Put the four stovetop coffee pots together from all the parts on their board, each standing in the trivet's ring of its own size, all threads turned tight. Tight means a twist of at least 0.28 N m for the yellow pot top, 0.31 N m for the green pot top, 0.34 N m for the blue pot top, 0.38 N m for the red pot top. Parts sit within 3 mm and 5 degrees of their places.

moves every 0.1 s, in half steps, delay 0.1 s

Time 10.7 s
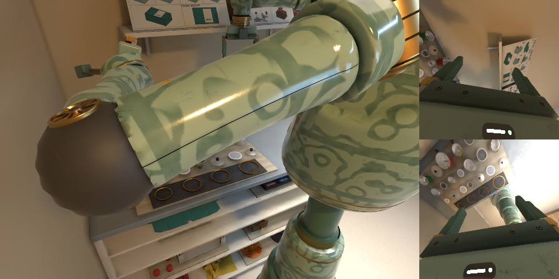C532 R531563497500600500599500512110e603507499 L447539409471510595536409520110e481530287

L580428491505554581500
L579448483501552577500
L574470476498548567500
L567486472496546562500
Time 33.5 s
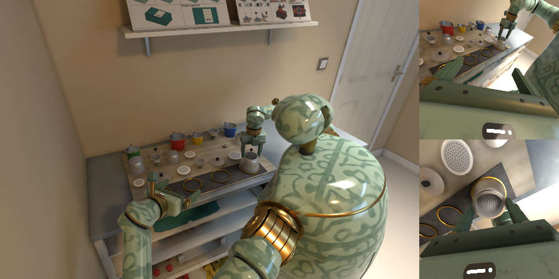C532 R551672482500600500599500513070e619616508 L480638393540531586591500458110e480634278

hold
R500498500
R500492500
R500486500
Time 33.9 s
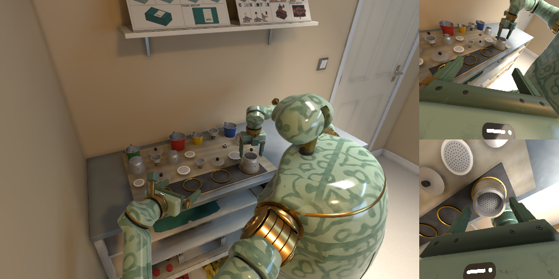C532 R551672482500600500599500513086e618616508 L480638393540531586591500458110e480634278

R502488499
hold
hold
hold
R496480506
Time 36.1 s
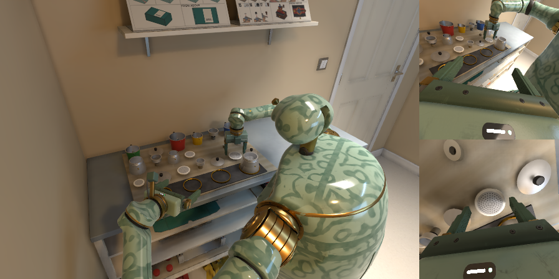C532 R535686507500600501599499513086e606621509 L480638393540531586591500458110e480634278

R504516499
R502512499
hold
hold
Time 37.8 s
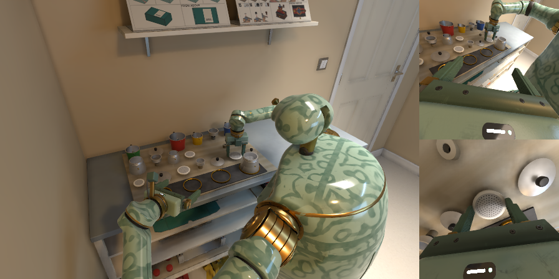C532 R536688506500600500599500513069e607622509 L480638393540531586591500458110e480634278

R517422476
R523418465
R530422456e524462495
R535428446e526468494
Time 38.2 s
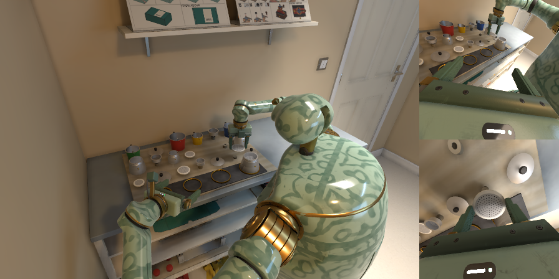C532 R539672502499600500599501513069e611616509 L480638393540531586591500458110e480634278

R539436440
R542458435
R542482437499498498500
R532508454
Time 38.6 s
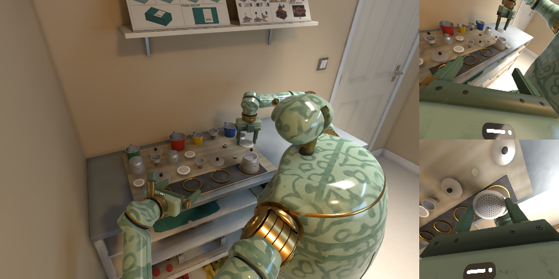C532 R547659489499600501599501513069e617611508 L480638393540531586591500458110e480634278

R519526471
R508522486497500499500
hold
hold
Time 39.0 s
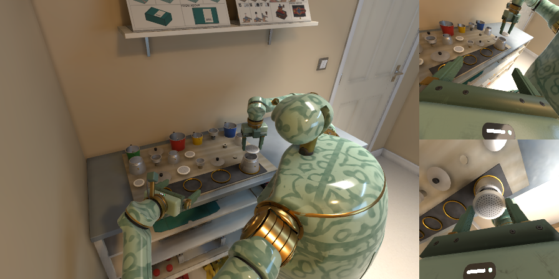C532 R552663482500600500599500514069e619613508 L480638393540531586591500458110e480634278

hold
R500516500
R500532500
R500536500
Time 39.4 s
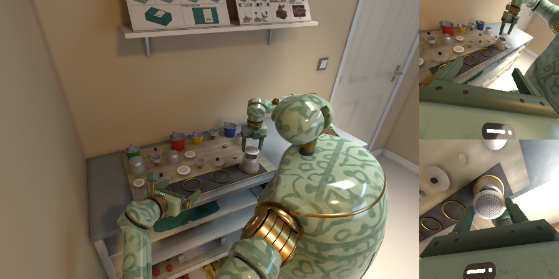C532 R551665482500600500599500514069e619613508 L480638393540531586591500458110e480634278

R500532500
R500524500
R500514500
R501508497
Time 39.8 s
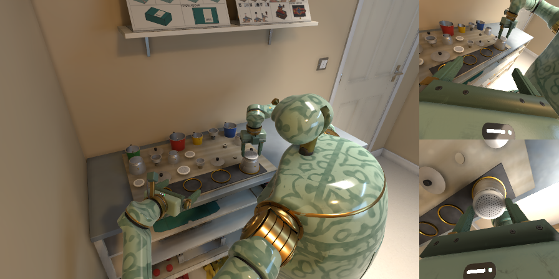C532 R551671483500600500599500514069e619616508 L480638393540531586591500458110e480634278

R501504497
R502502499502500499500
hold
hold
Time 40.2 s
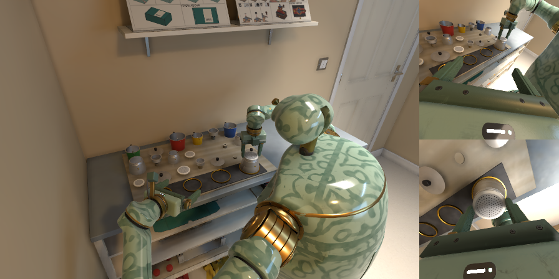C532 R551672482499600500599501514069e619616508 L480638393540531586591500458110e480634278

R500502500499500498517
hold
hold
hold
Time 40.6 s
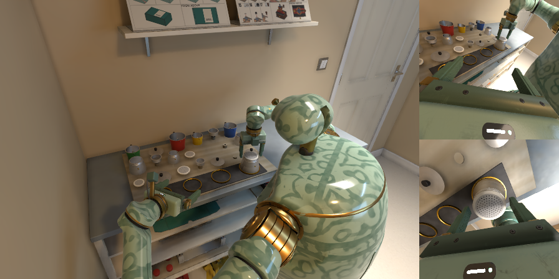C532 R551672482500600500599500514086e619616508 L480638393540531586591500458110e480634278

R502496499
R502486499
R502478499
R502484499
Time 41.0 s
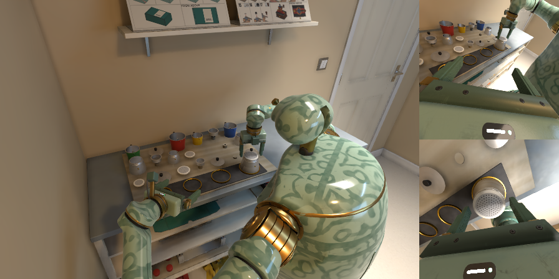C532 R551671482500600500599500514086e619616508 L480638393540531586591500458110e480634278

hold
hold
hold
R498492518
R496486540501500502496
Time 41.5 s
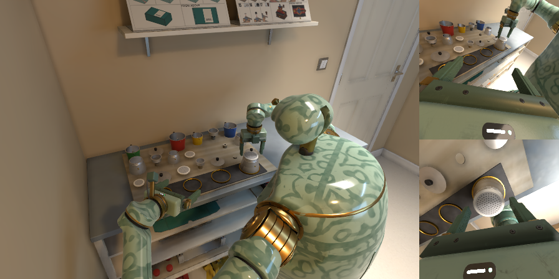C532 R551669483500600500599500514086e619615508 L480638393540531586591500458110e480634278

R495488564
R495494583500500500493
R494500592
R491504595500500500496
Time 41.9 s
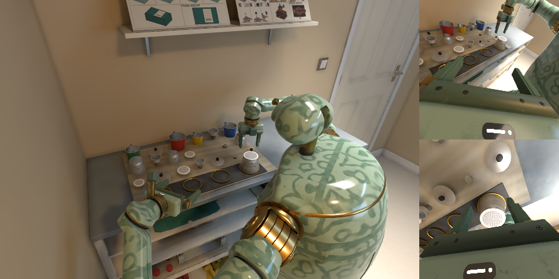C532 R550667498500600500599500514075e622615507 L480638393540531586591500458110e480634278

R492508597
R492510597
R492512597
R492516597
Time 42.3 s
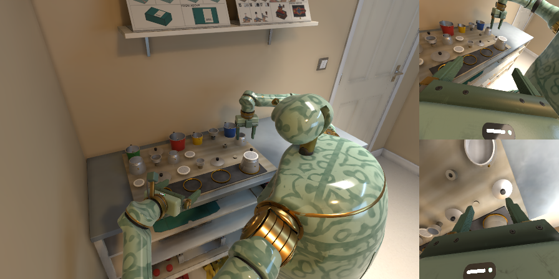C532 R548669519500600499599500514071e620615508 L480638393540531586591500458110e480634278

R492520591
R493522582
R495522564
R496520546
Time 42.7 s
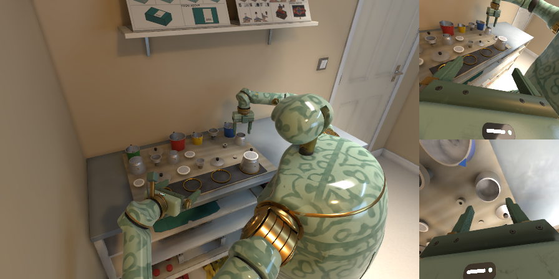C532 R546673538500600499599500514071e613616509 L480638393540531586591500458110e480634278

R498512524
hold
hold
hold
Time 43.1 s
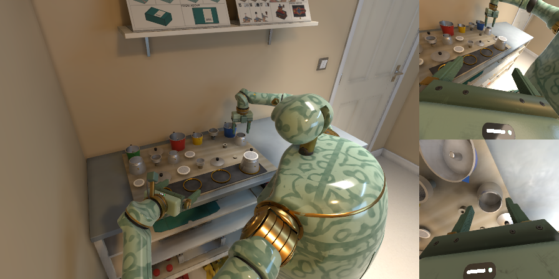C532 R546676542500600500599500514071e610617509 L480638393540531586591500458110e480634278

hold
hold
R502510499
R504520500
R504522500
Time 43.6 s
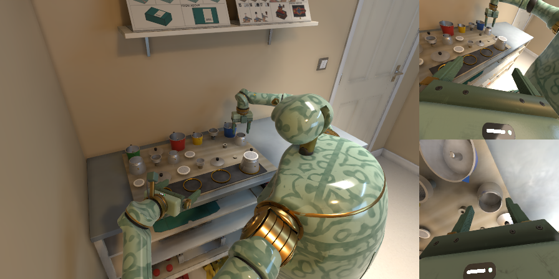C532 R546677542500600500599500514071e610617509 L480638393540531586591500458110e480634278

R502516499
R500508500
hold
R500500500
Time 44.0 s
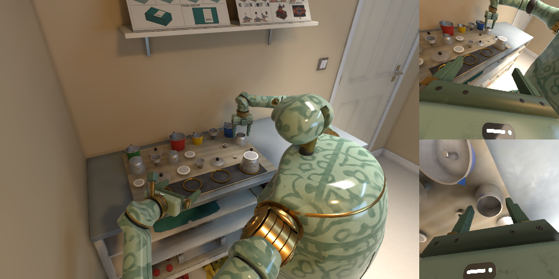C532 R546680542500600500599500514071e610619509 L480638393540531586591500458110e480634278

R500500500500500500460
R500500500500500500460
R501498497500500500460
R501498497500500500490
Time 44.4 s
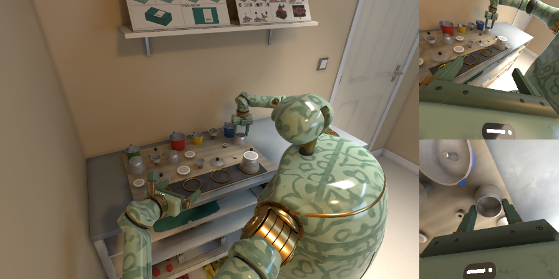C532 R546680543500600500599500514056e610619509 L480638393540531586591500458110e480634278

R500498500500500500490
R500498500500500500490
hold
hold
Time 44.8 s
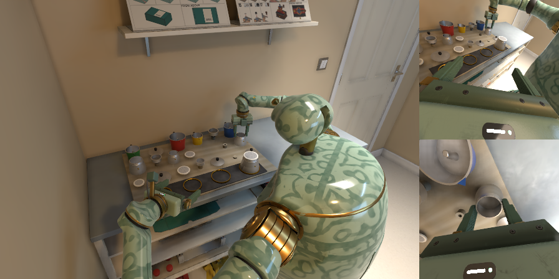C532 R546680542500600500599500514056e610619509 L480638393540531586591500458110e480634278

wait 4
R502498499
hold
hold
hold
R492480486
R480462469
R465456447
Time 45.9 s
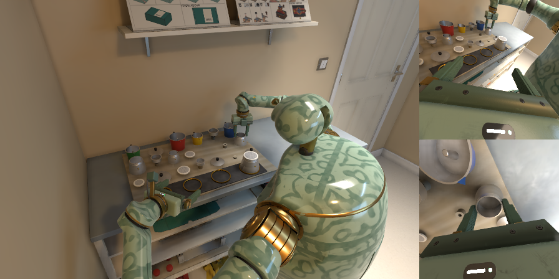C532 R546679541500600500599500514056e610618509 L480638393540531586591500458110e480634278

R451460427e478476500
R443468417
R441474413
R441480413
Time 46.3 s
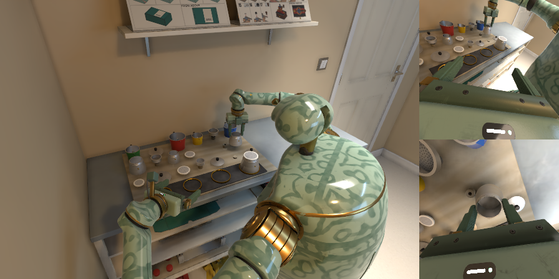C532 R536671527500600500599500514056e606614509 L480638393540531586591500458110e480634278

R441482411
R438486410
R438488410
R439490412
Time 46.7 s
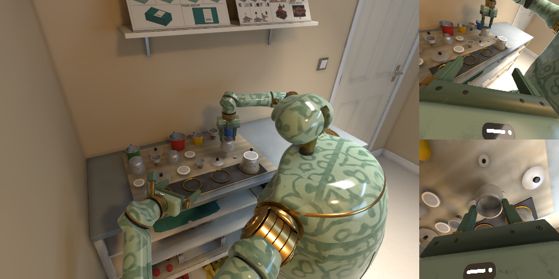C532 R523667508500600500599500514056e595612508 L480638393540531586591500458110e480634278

R441492411
R441496411
R438498410
R439500412
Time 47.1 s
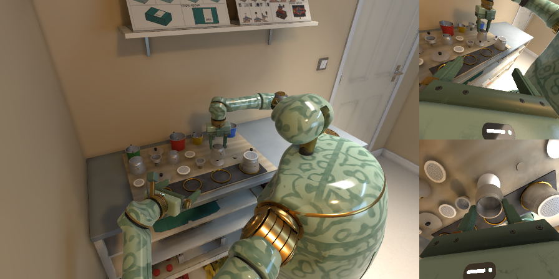C532 R510666488500600500599500514056e580611505 L480638393540531586591500458110e480634278

R439502412
R441506411
R441512413
R443518417
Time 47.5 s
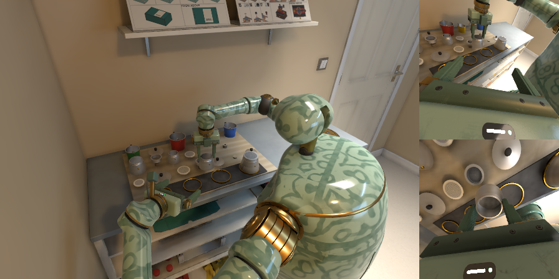C532 R496667468500600500599500514056e563612496 L480638393540531586591500458110e480634278

R445522423
R458526439
R471526458e464524469
R486516480
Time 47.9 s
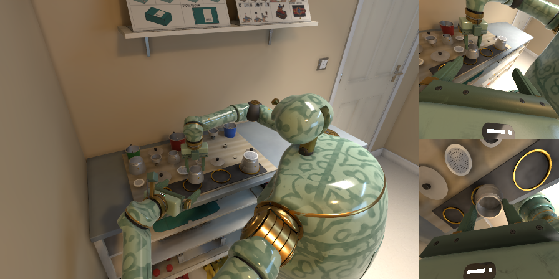C532 R485672452500600500599500514056e549615486 L479638393540531586591500458110e480634278

hold
hold
hold
R497502503502500499500
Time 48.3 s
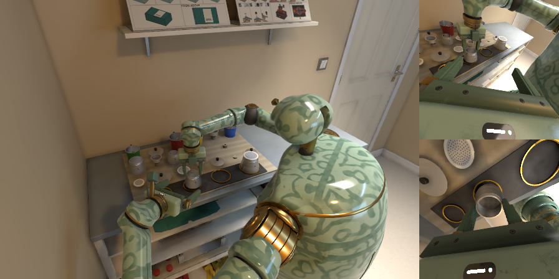C532 R483674449500600500599500514056e547617484 L480638393540531586591500458110e480634278

R493506505
R496510501
R501514502
R503516501
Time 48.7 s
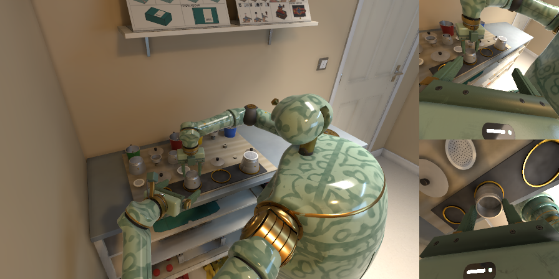C532 R482676450500600501599500514056e546617483 L479638393540531586591500458110e480634278

R503514501
R500508500
hold
hold
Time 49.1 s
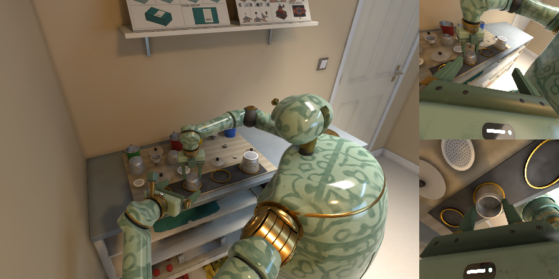C532 R482678450500600500599500514056e546619483 L480638393540531586591500458110e480634278

R502502499500498500515
hold
hold
hold
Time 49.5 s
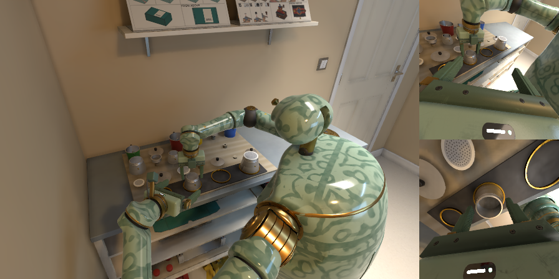C532 R482679450500600500599500514071e546619483 L479638393540531586591500458110e480634278

R500498500
R500490500
R502482499
R502480499
R502482499
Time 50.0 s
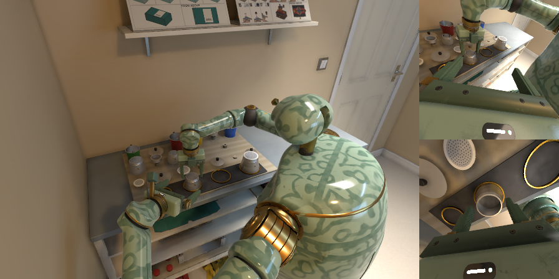C532 R482676450500600501599500514071e546618483 L479638393540531586591500458110e480634278

R500488500
hold
hold
hold
R517492517
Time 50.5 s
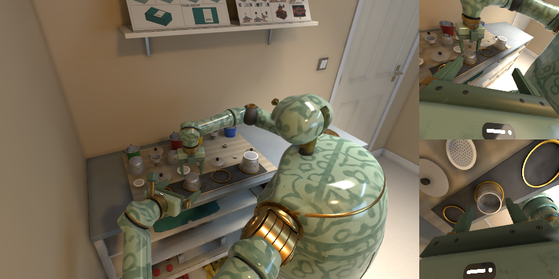C532 R482675450500600500599500514071e546617483 L479638393540531586591500458110e480634278

R535486536
R554488557
R566494571500500500497
R570498578499498498500
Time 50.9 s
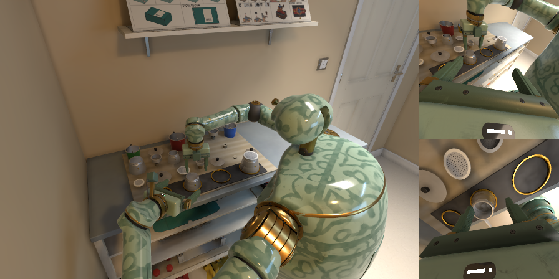C532 R489673457500600501599500514071e553615490 L479638393540531586591500458110e480634278

R573500579e581502550
R575502578e584506545
R575502578500498500496
R574504581
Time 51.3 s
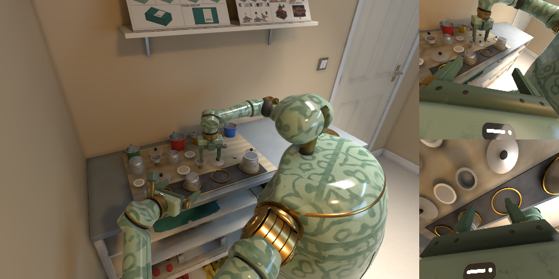C532 R504673475500600500599500515068e571615501 L479638393540531586591500458110e480634278

R574502581501498497500
R573504579501498497500
R573504579500498500500
R574504581500498500500
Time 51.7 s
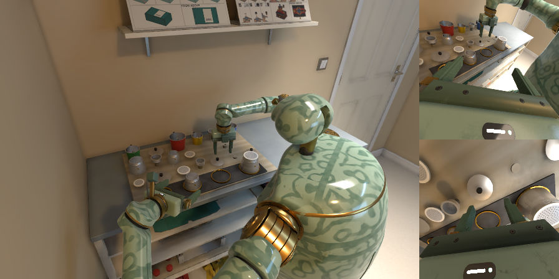C532 R520674492500600500599500517064e590615508 L479638393540531586591500458110e480634278

R574502581
R570502578502498499500
R566502573
R555502560
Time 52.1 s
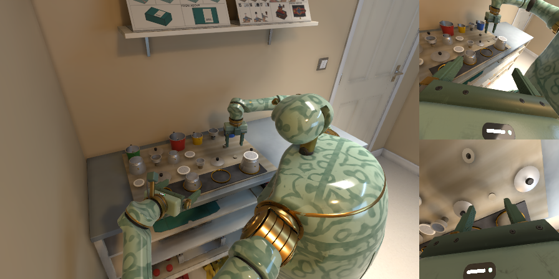C532 R535674510500600500598500519064e608616509 L480638393540531586591500458110e480634278

R541500544
R522498524
R507498508
hold
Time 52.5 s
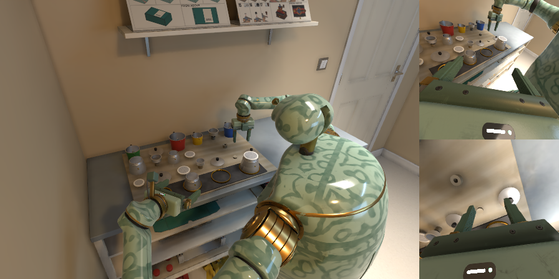C532 R544675520500600501598500519064e616616509 L480638393540531586591500458110e480634278

hold
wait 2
B501499503
B505498513
B510496527
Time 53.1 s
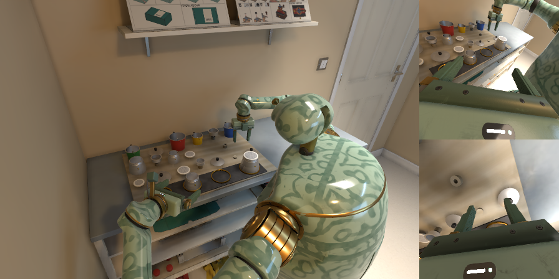C532 R544675520500600501598500519064e615616509 L480638393540531586591500458110e480634278

B515494540
B519492551
B523490560
B525489566
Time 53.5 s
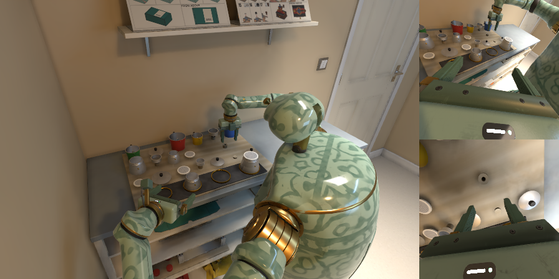C532 R523675520500600501595500530064e596616517 L474638386530531590595500469110e488634272

B526489570
B526489571
B525490568
B523491562
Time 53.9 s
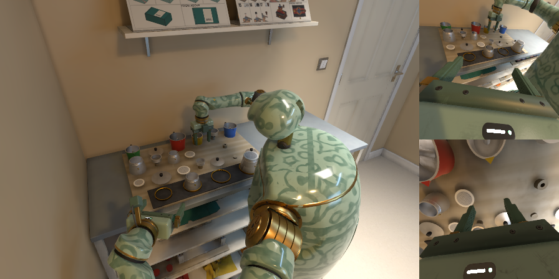C532 R487675514500600501587500549064e558616525 L466638373511531594599500489110e503634264

B521491555
B517493544
B512495531
B506497518
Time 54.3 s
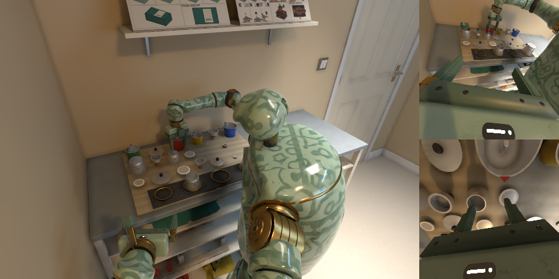C532 R459675503500600501578500563064e527616526 L462638360495531595600500506110e517634259

hold
hold
hold
hold
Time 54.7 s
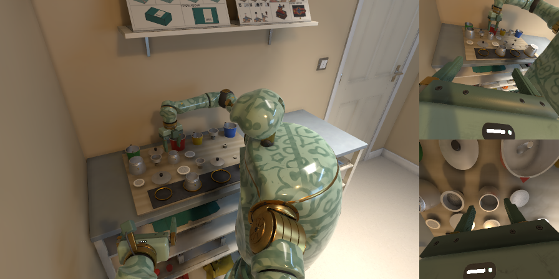C532 R454675500500600501576500565064e521616526 L462638358492531595600500509110e520634259

R497502493
R495506487
R493512488
R495514491497500499500
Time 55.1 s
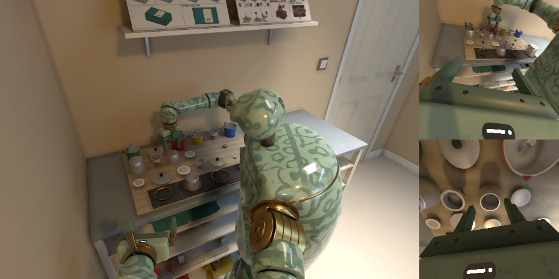C532 R453675499500600501576500565064e520616525 L462638358492531595600500509110e519634259

R498510494
hold
hold
hold
